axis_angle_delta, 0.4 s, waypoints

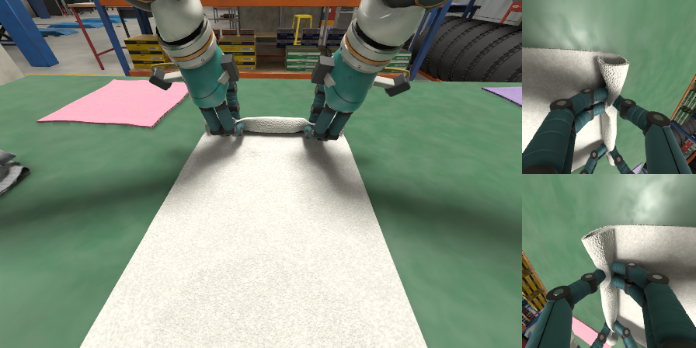R 528 -100 850, 46 13 -88, -89 5 -46, 6, tips 0 -13 144, 12 11 145, -12 10 145. L 535 50 852, 44 -20 -88, 88 -8 46, 4, tips 0 12 144, 12 -9 144, -12 -10 145. Base. Head 0 43. Camera 191 0 1038, 73 0 -68, 0 -100 0

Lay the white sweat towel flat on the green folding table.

right position: -0.6 0.1 0.2; rotation: 0.01 -1.00 0.10 5.8; gripper: 0.0; thumb: 0.0 0.8 -0.3; index: 0.0 -0.5 -0.2; middle: 0.0 -0.5 -0.2
left position: -0.7 0.0 0.1; rotation: -0.20 -0.98 -0.02 5.7; gripper: 0.0; thumb: 0.0 -0.8 -0.4; index: 0.0 0.3 -0.1; middle: 0.0 0.4 -0.1
base: 0.0 0.0 0.0
